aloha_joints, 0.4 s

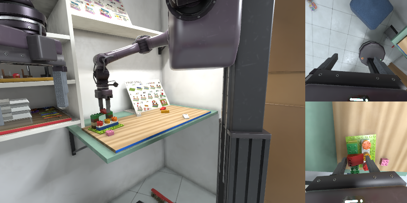R joints 90 37 -110 80 -70 3 71, 541 -224 116, 1 0 -100, -89 46 0, 57. L joints -8 114 5 130 -71 16 135, 348 351 259, 0 0 -100, 0 -100 0, 110. Torso joints 803. Base. Camera 100 560 308, 19 -97 -17, -98 -19 -4
[-0.147, 1.991, 0.093, 2.267, -1.244, 0.272, 2.364, 1.00, 1.568, 0.645, -1.918, 1.400, -1.216, 0.052, 1.244, 0.52, 0.803, 0.000, 0.000, 0.000]

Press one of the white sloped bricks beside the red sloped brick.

[-0.151, 1.990, 0.092, 2.269, -1.241, 0.267, 2.366, 1.00, 1.691, 0.817, -1.971, 1.638, -1.245, 0.055, 1.364, 0.56, 0.805, 0.000, 0.000, -0.001]
